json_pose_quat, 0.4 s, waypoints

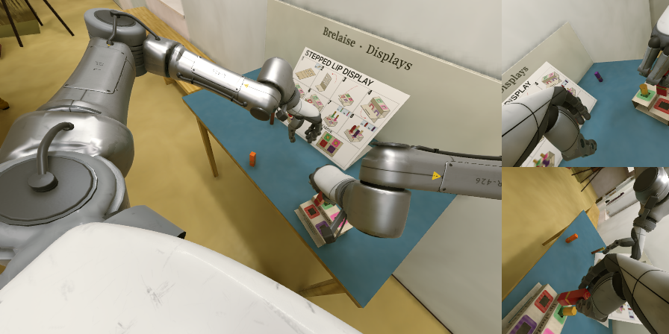R 442 -25 170, 33 -21 -92, 57 82 2, 15, tips 16 35 134, 25 66 135, 6 66 135, -11 60 131. L 590 101 192, 0 0 -100, -58 81 0, 38, tips 14 -24 134, 25 -78 135, 6 -77 135, -12 -78 132. Base. Camera 120 37 647, 51 28 -81, 48 -88 0
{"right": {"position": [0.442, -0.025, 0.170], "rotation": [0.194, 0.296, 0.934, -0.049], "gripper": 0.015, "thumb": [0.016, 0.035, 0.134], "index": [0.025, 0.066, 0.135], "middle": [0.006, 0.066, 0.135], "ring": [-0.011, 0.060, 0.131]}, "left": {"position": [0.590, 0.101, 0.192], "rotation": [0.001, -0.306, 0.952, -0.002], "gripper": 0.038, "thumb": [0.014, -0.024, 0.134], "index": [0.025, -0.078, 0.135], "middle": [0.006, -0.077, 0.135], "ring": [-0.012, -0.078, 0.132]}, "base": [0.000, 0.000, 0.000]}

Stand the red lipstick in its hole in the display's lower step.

{"right": {"position": [0.439, -0.022, 0.115], "rotation": [0.191, 0.292, 0.936, -0.046], "gripper": 0.000, "thumb": [0.016, 0.050, 0.129], "index": [0.024, 0.057, 0.132], "middle": [0.006, 0.058, 0.133]}, "left": {"position": [0.591, 0.101, 0.192], "rotation": [0.000, -0.304, 0.953, 0.000], "index": [0.025, -0.077, 0.136], "middle": [0.006, -0.078, 0.135], "ring": [-0.012, -0.079, 0.132]}}
